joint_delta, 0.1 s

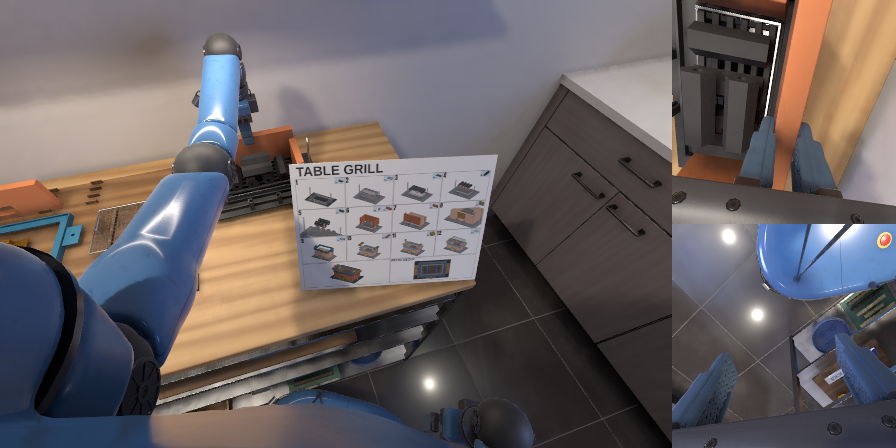R joints -1 -44 143 0 -99 1, 175 -213 780, 0 0 -100, 0 100 0, 94. L joints 18 67 39 0 -107 -77, 712 419 999, 0 -1 -100, 86 52 -1, 20. Torso joints 613. Base. Camera 102 18 1529, 57 14 -81, 24 -97 0

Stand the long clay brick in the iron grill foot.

R500499500500501500500 L501499505500497499491 B500500500
